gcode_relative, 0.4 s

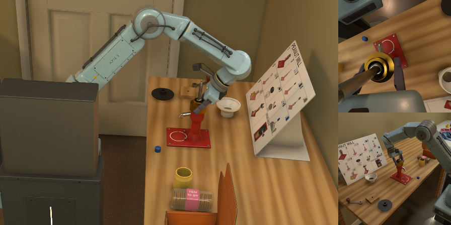R 162 -451 142, 11 56 -82, 98 -19 0, 57. Camera -1380 -253 1064, 84 -5 -53, -1 -100 7

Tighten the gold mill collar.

G91 G1 X-15.0 Y-17.9 Z-0.2 A-0.3 B-0.1 C-48.4 S47.9
